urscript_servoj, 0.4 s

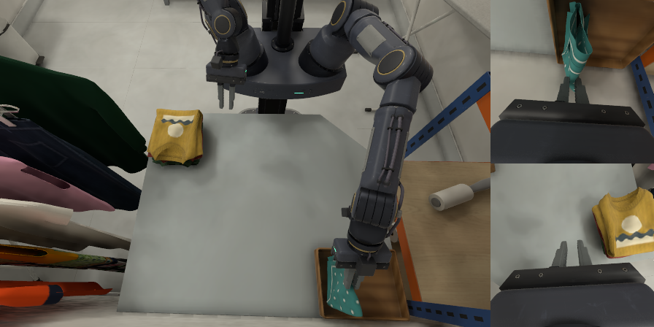R joints -27 -4 -8 149 107 -31 -96, 320 -194 185, 50 -5 -87, -12 -99 -1, 20. L joints -2 72 16 35 -51 43 -155, 813 136 146, 61 1 -79, 0 100 1, 10. Torso joints 536. Base. Camera 817 -108 817, -42 -3 -91, -3 100 -2
servoj([-0.4782, -0.0673, -0.1474, 2.6040, 1.8691, -0.5434, -1.6707]) # right
rq_move(210) # right
servoj([-0.0422, 1.2650, 0.2756, 0.6189, -0.8979, 0.7505, -2.7048]) # left
rq_move(231) # left
set_torso([0.536])
set_base([0.000, 0.000, 0.0000])

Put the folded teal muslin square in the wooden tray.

servoj([0.0067, 1.2721, 0.2763, 0.6423, -0.8972, 0.7041, -2.7274]) # left
rq_move(242) # left
